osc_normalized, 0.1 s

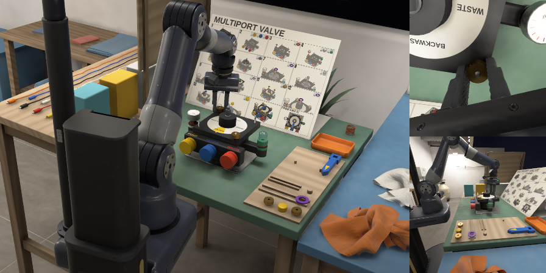R 559 -35 118, 0 0 -100, -25 97 0, 25. Base. Camera -966 -470 870, 84 27 -48, 32 -95 4

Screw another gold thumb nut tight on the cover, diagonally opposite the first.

[0.000, 0.000, 0.000, -0.001, 0.001, -0.005, 0.35, 0.000, 0.000, 0.000]
